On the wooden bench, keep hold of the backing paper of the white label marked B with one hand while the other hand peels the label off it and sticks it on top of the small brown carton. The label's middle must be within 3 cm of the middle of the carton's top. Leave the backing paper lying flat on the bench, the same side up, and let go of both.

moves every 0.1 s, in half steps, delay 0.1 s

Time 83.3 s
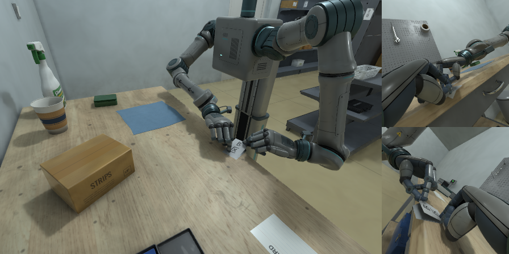C532 R534596369517577439520436426000t522545580i519543616m506536587r491531578l481532571e485567494 L550594374429561535567574506000t522452618i521441622m506464586r491469578l480468571e581506375

R498506499i499497498 L497492497t500499501
R498502499
R498500499e502504501 L498498499t499497501
R500498500 Lt498495499
Ri500498499 Lt497493498
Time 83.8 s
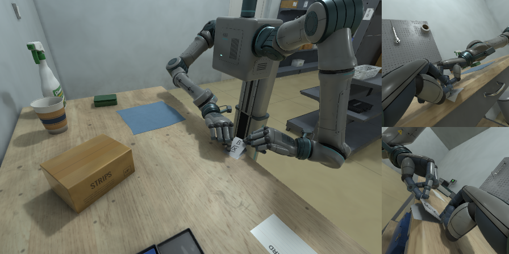C532 R533596369517578439520437425000t522545580i519542616m506536587r491531578l481532571e484566494 L550592374429561535567574506000t522454620i521442621m506464586r491469578l480468571e581504376

Lt499493497
Ri500498499 L500500500
Ri500498499
hold
Ri500498499
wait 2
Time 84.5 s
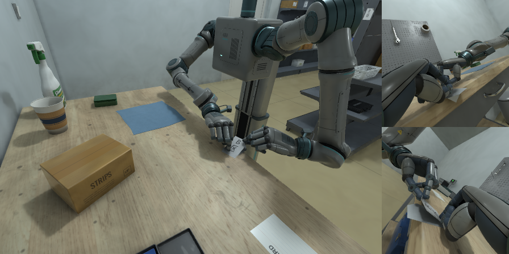C532 R533595369517578439520437425000t522545580i519541615m506536587r491531578l481532571e484567495 L550592374429561535567574506000t522452620i521441622m506464586r491469578l480468571e581504376

R500496500i500498499
R500490500 L500500497
Ri500498499 L502500494
R498496499i498505503 L506500489
Ri498508504 L511500480
L511500473
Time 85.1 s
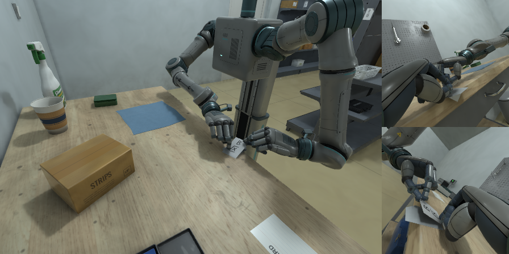C532 R533594369517578439520437425000t522545580i519541615m506536587r491531578l481532571e484566494 L550592373429561535567574506000t522452620i521441622m506464586r491469578l480468571e581504375

R502502501i499504502 L513500472
R502504504 L515500468
R502510507 L515496468
R501516508 L514490470
R499518504 L513486472
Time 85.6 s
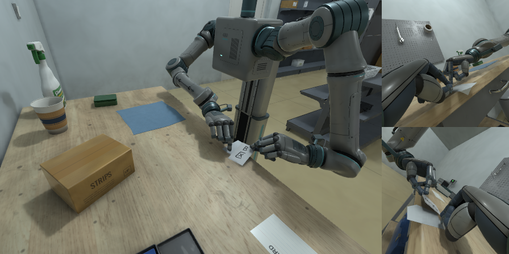C532 R534595370517578439520437425000t522545580i518549619m506536587r491531578l481532571e484567495 L554592365429561536567574506000t522452620i521441622m506464586r491469578l480468571e584506375

R499514502 L510484478e500498500
L507490488
hold
hold
hold
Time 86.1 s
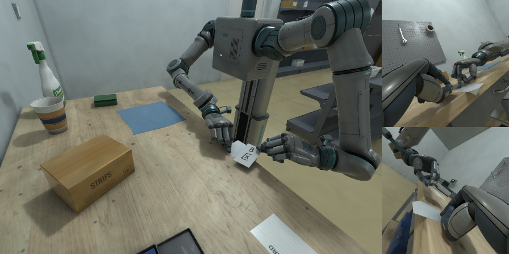C532 R534597370517577439520437425000t522545580i518550619m506536587r491531578l481532571e485568496 L556589360429561536567574506000t522452620i521441622m506464586r491469578l480468571e585506375

R498506499 L492482491
L484464485
L476454478498500499500e484464513
L467450474498498496500e482460516
L455450469e466464516
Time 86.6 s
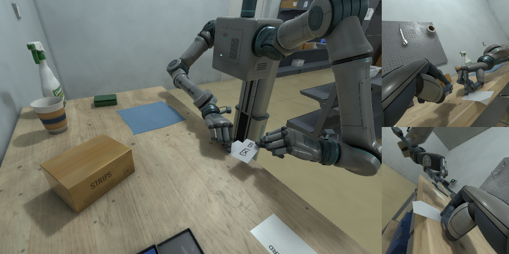C532 R534597370517577439520437425000t522545580i518550619m506536587r491531578l481532571e485568496 L553581356429562535567574506000t522452620i521441622m506464586r491469578l480468571e583501376

L444450465500500497500
L433454462500500497500
L425454460500498497500
L423454459497498497500
Ri500498499 L425456460497498497500
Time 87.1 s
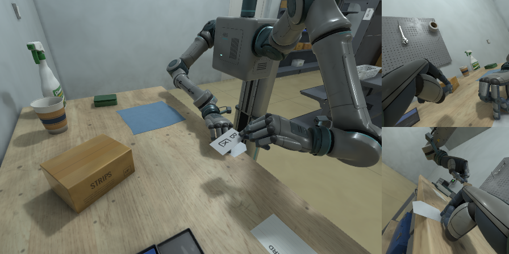C532 R534597370517577439520437425000t522545580i518550619m506536587r491531578l481532571e485568496 L536568346431564534570571506000t521452620i521441622m506464586r491469578l480468571e569494381

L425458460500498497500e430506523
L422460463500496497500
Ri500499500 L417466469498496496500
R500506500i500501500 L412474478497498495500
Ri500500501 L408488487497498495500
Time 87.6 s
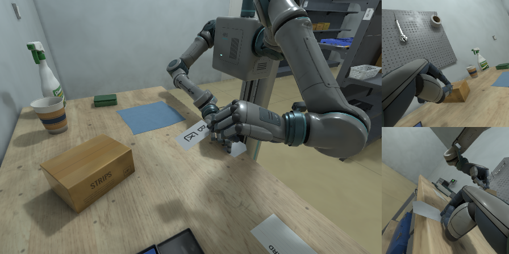C532 R534597370517577439520437425000t522545580i518550619m506536587r491531578l481532571e485568496 L514557337433567532572569506000t521452620i521441622m506464586r491469578l480468571e551496387

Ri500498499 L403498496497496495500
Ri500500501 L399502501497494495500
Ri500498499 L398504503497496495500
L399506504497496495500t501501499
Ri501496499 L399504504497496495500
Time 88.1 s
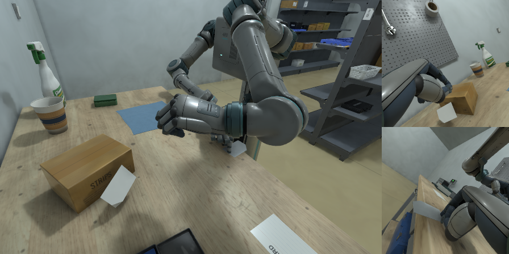C532 R534597370517577439520437425000t522545580i517551620m506536587r491531578l481532571e485568496 L487556337436572529576565505000t521451619i521441621m506464586r491469578l480468571e536503396

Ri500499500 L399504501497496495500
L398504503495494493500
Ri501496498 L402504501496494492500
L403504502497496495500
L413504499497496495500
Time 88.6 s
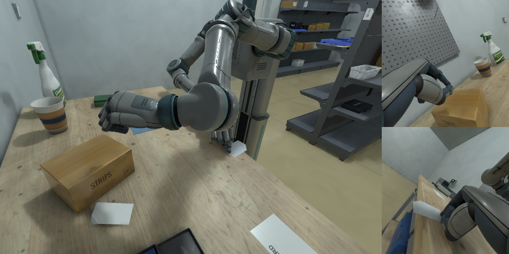C532 R534597370517577439520437425000t522545580i518551619m506536587r491531578l481532571e485568496 L459557338440576525580560506000t522454619i521442621m506464586r491469578l480468571e529509401

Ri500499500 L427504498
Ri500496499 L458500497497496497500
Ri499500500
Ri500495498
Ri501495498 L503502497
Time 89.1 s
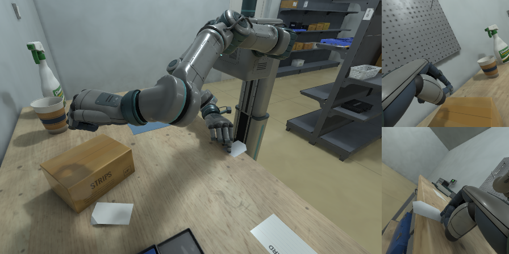C532 R534597370517577439520437425000t522545580i518551620m506536587r491531578l481532571e485568496 L446557338442578523581558506000t522454619i521442621m506464586r491469578l480468571e528515400

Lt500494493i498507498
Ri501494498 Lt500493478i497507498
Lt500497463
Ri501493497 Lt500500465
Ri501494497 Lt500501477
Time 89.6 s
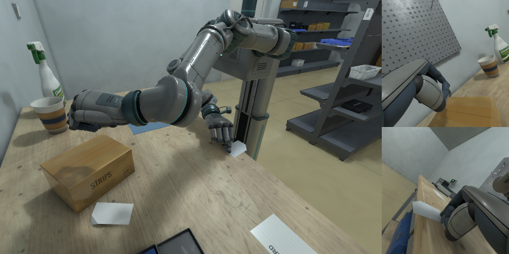C532 R534597370517577439520437425000t522545580i518549619m506536587r491531578l481532571e485568496 L446558338442578523581558506000t521451597i517444621m506464586r491469578l480468571e528515400

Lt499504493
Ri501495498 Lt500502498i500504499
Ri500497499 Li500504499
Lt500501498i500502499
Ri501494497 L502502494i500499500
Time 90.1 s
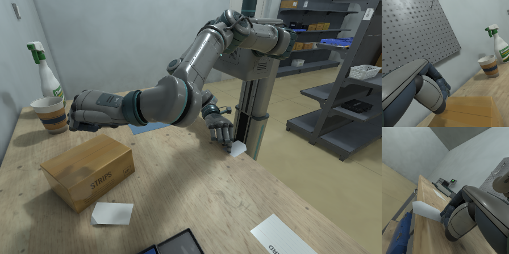C532 R534597370517577439520437425000t522545580i518550619m506536587r491531578l481532571e485568496 L447558338442578523581558506000t521455581i518451619m506464586r491469578l481468571e528515400

Ri501493497 L512504476496492502500
Ri502491496 L522506456492486501500
Ri502490496 L530508444489482501500
Ri501493497 L532510438486478502500
Ri501492496 L531516443486478502500
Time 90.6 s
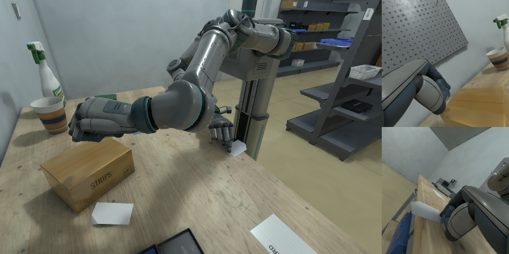C532 R534597370517577439520437425000t522545580i519546618m506536587r491531578l481532571e485568496 L452559328439579511579560511000t521455580i518450619m506464586r491469578l480468571e529514399

Ri501492496 L527524450489480501500
L526538462490484500500
Ri501491496 L523548475493488499500
L519554482493490499500
L518558487493490499500
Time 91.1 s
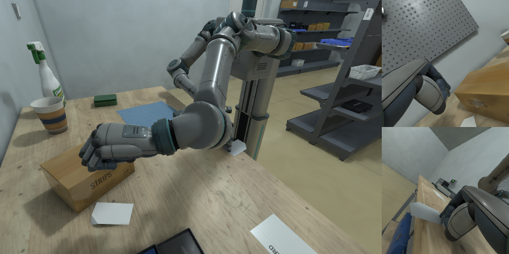C532 R534597370517577439520436425000t522545580i519544617m506536587r491531578l481532571e485568496 L459568317438579494577562517000t521455580i518450619m506464586r491469578l480468571e530516397

L517556488494490501500
Ri502493496 L517554488494490501500
L516548490494492501500
Ri501494497 L515544491497492500500
L508524493
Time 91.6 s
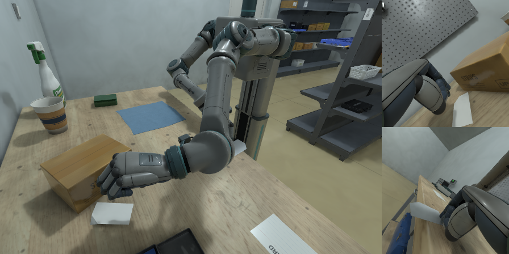C532 R534597370517577439520437425000t522545580i519544617m506536587r491531578l481532571e485568496 L464583314439578484575563521000t521455580i518450619m506464586r491469578l480468571e531522396

hold
Ri500493496 L498500499
Ri500491495
Ri500494497
hold
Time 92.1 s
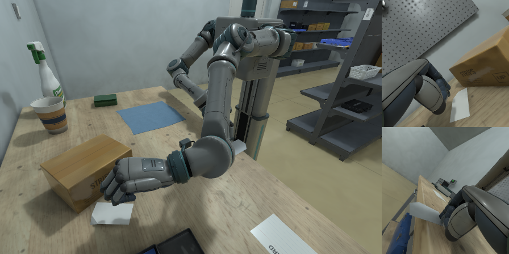C532 R534597370517577439520436426000t522545580i519542616m506536587r491531578l481532571e485568496 L464584313439578484575563521000t521455580i518450619m506464586r491469578l480468571e531523395

hold
R496510499 L500516497
R495510496 L499532494
R494510495i501496498 L501540493
R493510497 L502540494
R493510497 L500532497
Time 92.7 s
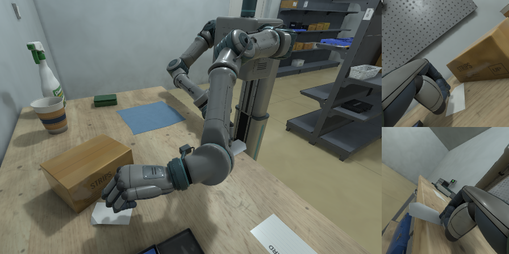C532 R534597370517577439520437425000t522545580i519542616m506536587r491531578l481532571e485568496 L465589313439578484575563521000t521455580i518450619m506464586r491469578l480468571e532527394

R493510497 L500522497
Ri499497498 L500516497
R494510498i500496498 L500514497
R493508497i500497498 L498514499
Ri501496498 L498512499
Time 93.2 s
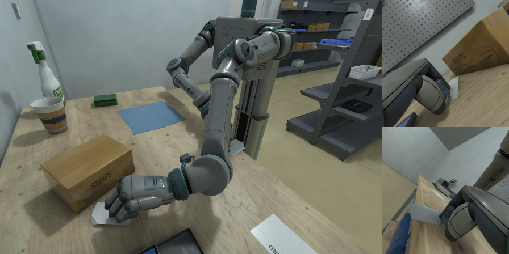C532 R533597370517577439520437425000t522545580i519543616m506536587r491531578l481532571e484567495 L465595312439578484575563521000t521455580i518450619m506464586r491469578l480468571e534532392

R497510497i498498499
Ri499497499
hold
Ri499498499
Ri500498498 Li500501500
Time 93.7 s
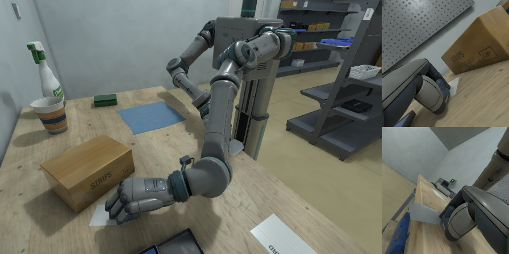C532 R532597369517577439520437425000t521544580i519543617m506536587r491531578l481532571e484567495 L465596312439578484575563521000t521455580i518450619m506464586r491469578l480468571e534533392

hold
R497504497i499499499 L506504502
R498496499 L516504505
R499490502 L530504511498504499500e490490510
R501486506 L545504518498506499500i500502499e487486513
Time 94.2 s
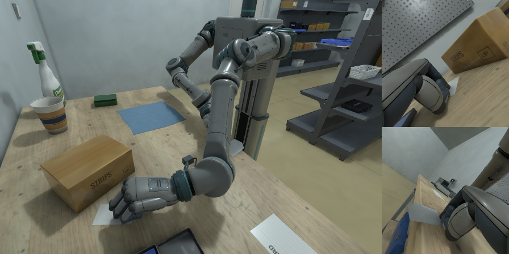C532 R532596369517578439520437425000t522545580i519543616m506536587r491531578l481532571e484566495 L467596313439578484575563520000t521455580i518449620m506464586r491469578l480468571e534532393

R506488512i498505502 L556504522500506500500
R508494519i499506503 L562504525500508500500
R506502518i499506503 L564504526500510500500i500501500
R504508511 L565504524500510500500
R502510504 L564504523501510498500
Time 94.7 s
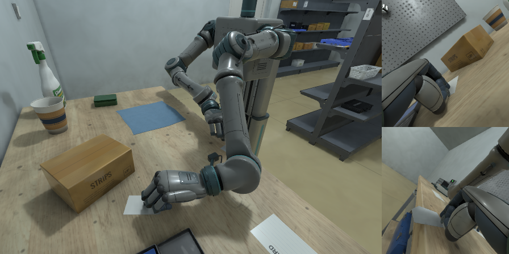C532 R533595373517578439520437425000t522545580i518549619m506536587r491531578l481532571e482567498 L483596320438577487576563515000t521455580i517447620m506464586r491469578l480468571e531528395

R500512500 L565504524503510500500i501505498
R500512500 L565504524502510501500i501506498
R500512500 L567504525500510500500
R501508498 L564506526501510498500i502510496
L565506524501510498500
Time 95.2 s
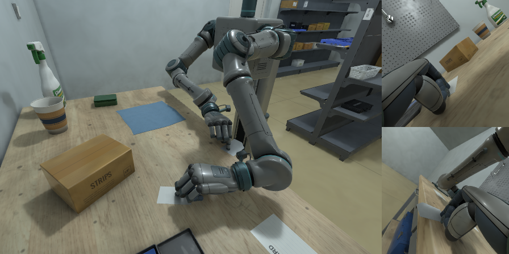C532 R533597374517578439520437425000t522545580i518550619m506536587r491531578l481532571e483568499 L500596327437577492577564508000t521455580i517448620m506464586r491469578l480468571e531526395

L566506523501510498500
L568508524501508498500i501507498
L565508524501510498500
L565508524501510498500i501508497
L566508523501510498500i501508497
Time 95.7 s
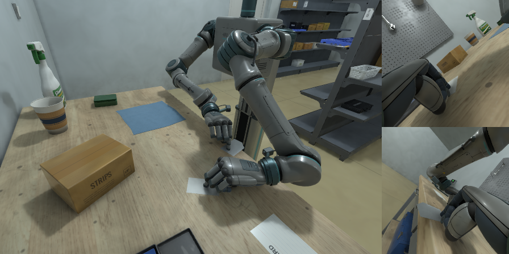C532 R534597374517577439520437425000t522545580i518550619m506536587r491531578l481532571e483569499 L517596334437577497577563502000t521455580i518449620m506464586r491469578l480468571e534526392

L568508524501510498500e549466462
Ri500499500 L568508524500510500500e566452453
L568506524502510501500e567460459
Ri500498499 L567506525501510498500i501510496
L567506525501510498500
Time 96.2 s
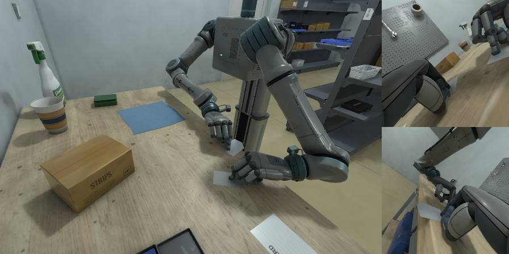C532 R534597374517578439520437425000t522545580i518550619m506536587r491531578l481532571e483568499 L535596340436577502577564496000t521455580i518448620m506464586r491469578l480468571e546518383

R498504499 L564506523501510498500
Ri499500500 L562508522501510498500i502510496
Ri500501500 L558508521501508498500e559484481
L547506518501506498500e553484486
Ri500499500 L537508514e539492490
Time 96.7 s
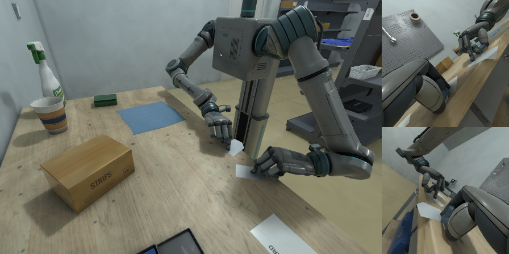C532 R534597374517577439520437425000t522545580i517551620m506536587r491531578l481532571e483569499 L550596347437577507577564491000t521455580i518449620m506464586r491469578l480468571e561512377

Ri500496499 L530508511i501510496
L522508508501504498500i501510496
hold
Ri501496499 Li501508496
L503508500
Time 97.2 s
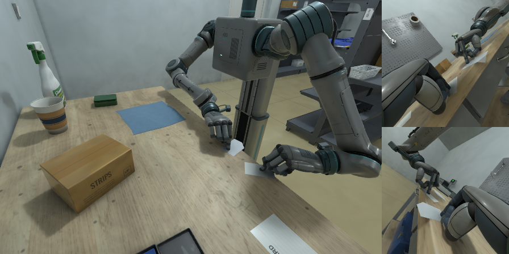C532 R534597374517577439520437425000t522545580i518550619m506536587r491531578l481532571e483569499 L555596349437577509576564490000t521455580i518451619m506464586r491469578l480468571e568510376

L503508500498500499500
Li501506497
Li501505498
L503508500i502510496
Ri500497499 L504508501i501506497
L506508502i502513494
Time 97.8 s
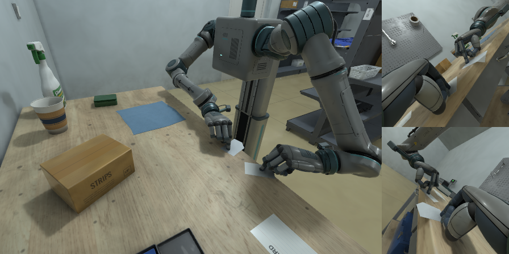C532 R533597374517577439520437425000t522545580i518550619m506536587r491531578l481532571e483569499 L556596349437577508576564489000t521455580i518450619m506464586r491469578l480468571e568510376

L509508505i501510496
L507506503i502514494
L504506501i501512495
L501502498
L501494498i502510495
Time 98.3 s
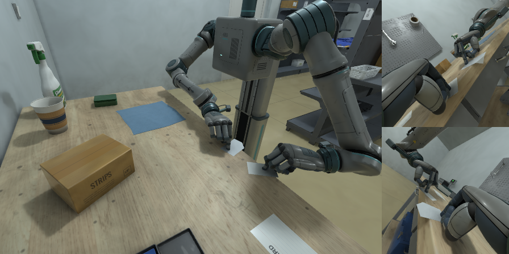C532 R533597374517577439520437425000t522545580i518550619m506536587r491531578l481532571e483569499 L557596350437577508577564489000t521455580i518455618m506464586r491469578l480468571e569509376

L501488498503498500500
Ri500497499 L503480497504498501500
L504476498509494502500i499495502
L506478499517488501500i498491504e512484502
L508480499526484503500i498491504e517486501
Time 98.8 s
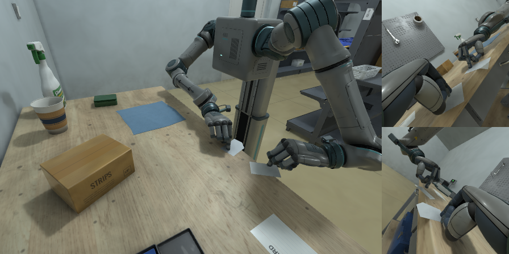C532 R534597374517578439520437425000t522545580i518549619m506536587r491531578l481532571e483569499 L558591350436577510577564496000t521455580i519459615m506464586r491469578l480468571e569506376

L513482500529482505500i499494503e523488500
L513482500529480505500e520488501
L513484500530480504500e514490501
L513484500530480504500i500499500e514490501
Ri500498499 L513482500530480504500e510488503
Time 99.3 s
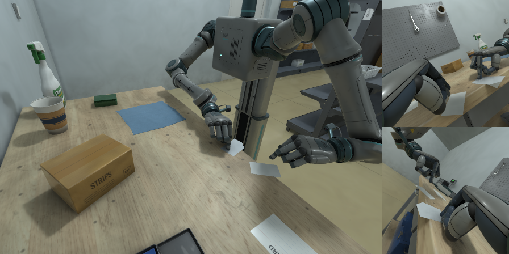C532 R534597374517577439520437425000t522545580i518549619m506536587r491531578l481532571e483569499 L561586350431570518572564527000t521455580i518451619m506464586r491469578l480468571e574502377

L511482499530480504500e507488503
L512484502532480505500i500501500e507488503
L512486502531478507500i500502500e503492503
L512490502529478505500
L510494503530480504500i500499500e490498502
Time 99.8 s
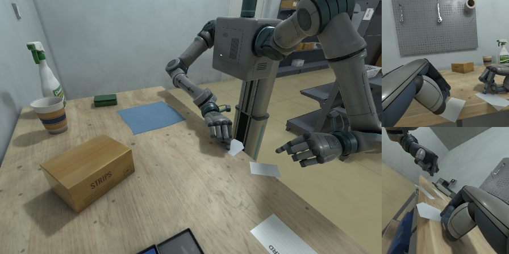C532 R534597374517578439520437425000t522545580i518549619m506536587r491531578l481532571e483568499 L564581351424561523560555558000t521455580i518451619m506464586r491469578l480468571e576499378

Ri500498499 L507498503530480504500e496496502
L507500503530480504500e492500501
L509502505530480504500e482506501
L509504505532480502500e476510501
Ri500499499 L507504503532480502500e476508501
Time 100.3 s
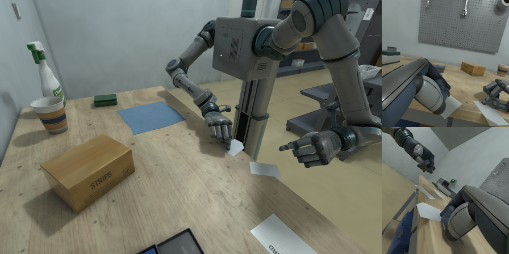C532 R534597374517578439520437425000t522545580i518549619m506536587r491531578l481532571e483569499 L566580352417551523545536582000t521455580i518450619m506464586r491469578l480468571e573500378

L507502503530480504500e486502502
L509502505530478504500e487498503
L509502505530478504500
L506502505529480503500
L506504505532482502500
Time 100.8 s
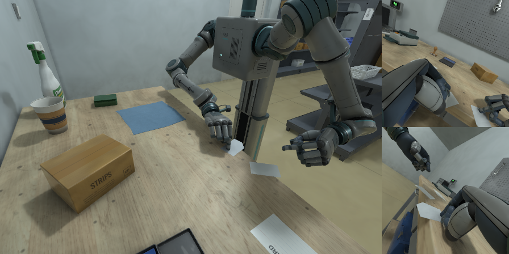C532 R534597374517578439520437425000t522545580i518550619m506536587r491531578l481532571e483568499 L568580353411542520527511596000t521455580i518450619m506464586r491469578l480468571e567501379

L506508505532482502500
L506510502533482504500
L506510502533484504500e473516504
L504510501533486504500e481508505
L505512504534486502500e477512507
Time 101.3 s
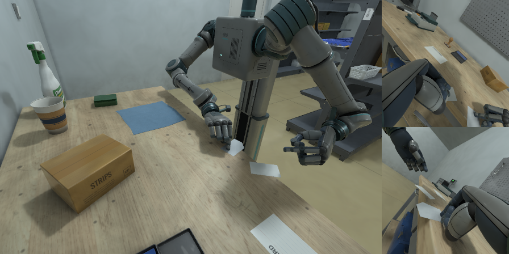C532 R533597374517578439520437425000t522545580i518550619m506536587r491531578l481532571e483568499 L570582354407534516511482598000t521455580i518450619m506464586r491469578l480468571e559505380

L505512504534486502500e468522508
L503512503534486502500
L506512502534486502500
L506512502534486502500
L505512504533486504500
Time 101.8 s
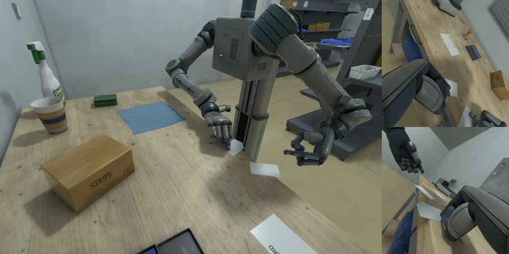C532 R534597374517578439520437425000t522545580i518550619m506536587r491531578l481532571e483569499 L571585355405527514499451587000t521455580i518450619m506464586r491469578l480468571e551511382

L505512504534486502500
L502512501533488501500
L500512500534490499500
L500514497536490500500
L500514497537490499500
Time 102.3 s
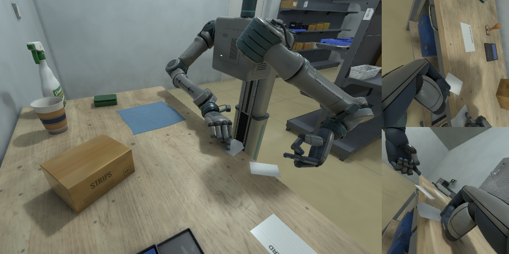C532 R534597374517578439520437425000t522545580i518550619m506536587r491531578l481532571e483569499 L572587356403522510490426567000t521455580i518450619m506464586r491469578l480468571e545518384

L498514499535492498500
L497514497535492498500
L498516496535490498500
L498516496537490499500
L497514497536492500500e501506498
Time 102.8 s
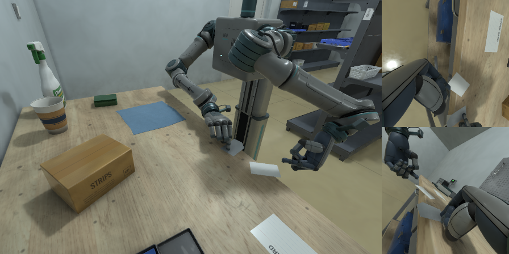C532 R534597374517578439520437425000t522545580i518550619m506536587r491531578l481532571e483569499 L572591355402520508484408537000t521455580i518450619m506464586r491469578l480468571e541525386

L498512499534492499500e505500497
L500512497532492498500e505506497
L500512497530492498500e503508497
L498508496521494499500
L498504499
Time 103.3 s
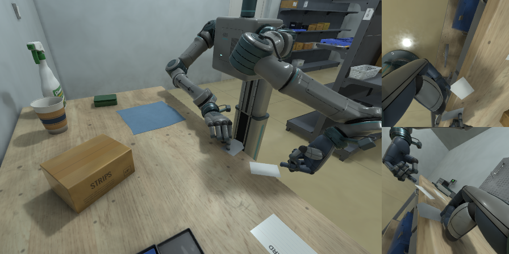C532 R533597374517578439520437425000t522545580i518550619m506536587r491531578l481532571e483569499 L571594354402519506482402506000t521455580i518450619m506464586r491469578l480468571e541527386

L500502500503500500500
hold
hold
Lt503489507i501494502
hold
Lt503489507i502494502
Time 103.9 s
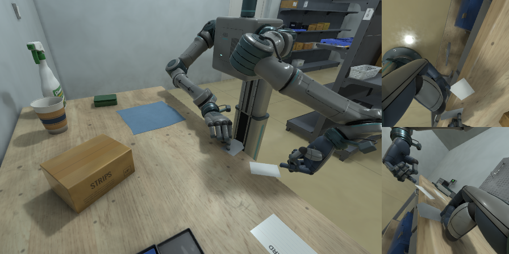C532 R534597374517578439520437425000t522545580i518550619m506536587r491531578l481532571e483569499 L571595354402518506482402504000t522454581i518449620m506464586r491469578l480468571e542527386

Lt502491507i502494501
Lt501493508i502494501
Lt500495509i501494501
Lt500499511i501494500
Lt499502511i500494500
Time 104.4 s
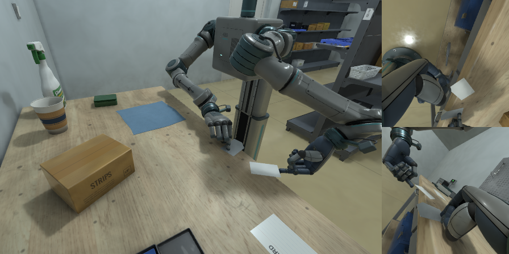C532 R534597374517578439520437425000t522545580i518550619m506536587r491531578l481532571e483569499 L571595354402518506482402504000t524443593i521430624m506464586r491469578l480468571e542527386

Lt499502510i500494500
Lt499502508i500494500
Lt500501506
Lt500501505
Lt500502504
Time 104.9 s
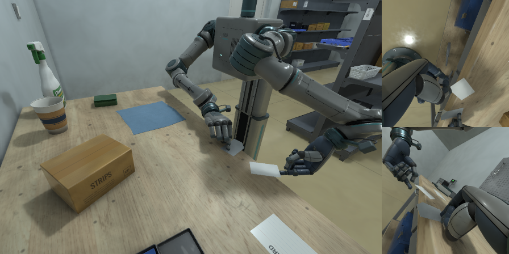C532 R534597374517578439520437425000t522545580i518550619m506536587r491531578l481532571e483569499 L571595354402518506482402504000t523445609i521421624m506464586r491469578l480468571e542527386

L501498496t499503505
L501496493t499504506
L502496491t499504506
L502496491t499504504
L502496491
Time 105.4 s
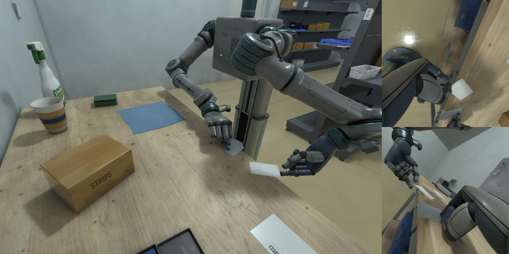C532 R534597374517578439520437425000t522545580i518550619m506536587r491531578l481532571e483569499 L571594353402519506482402504000t522450617i521421624m506464586r491469578l480468571e542527385

L502498494
L501498496
hold
hold
hold
L492502501
